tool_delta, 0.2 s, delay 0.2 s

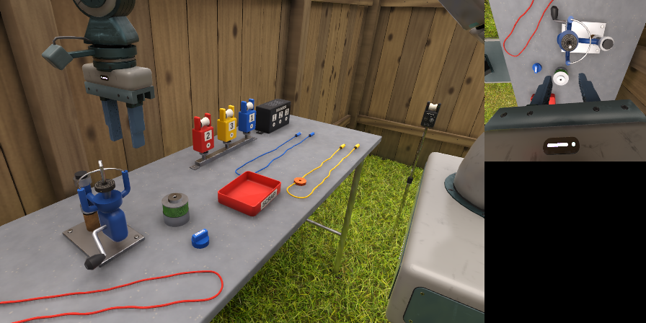R -200 205 497, -1 100 1, -87 -1 50, 46. Camera 1181, 1 45 89, 100 -2 0

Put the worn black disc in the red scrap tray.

R551513532500500500500
